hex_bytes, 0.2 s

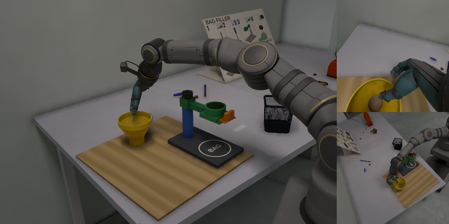R -131 430 943, -29 90 -32, -16 28 95, 50, tips 13 5 105, 17 69 105, 3 67 105. Base. Camera 532, -2 43 90, 100 5 0

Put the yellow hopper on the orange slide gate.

7FD80481980080080097A8018658018007A37FE8007A6800800800800
